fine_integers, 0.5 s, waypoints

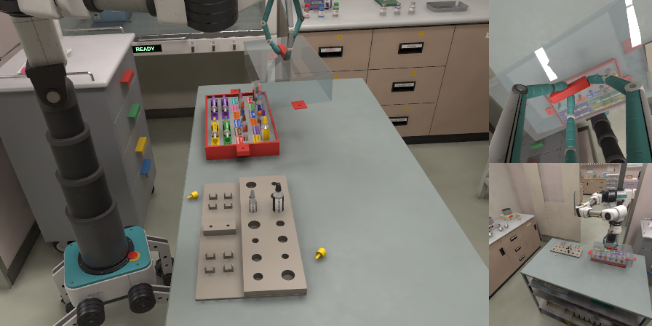R 614 -169 228, 1 0 -100, -94 -33 -1, 33, tips 0 -13 198, 34 22 199, -13 8 199. Base. Camera 151 -1183 629, 26 78 -57, 94 -34 -4
61434,-16902,22841,-25591,18156,-63,3277,0,-1331,19835,3389,2161,19905,-1256,794,19907,0,0,0

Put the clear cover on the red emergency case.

48226,-14907,22679,-24786,19348,134,1786,0,869,18959,400,320,19099,1769,-1064,18406,-6,-6,-1
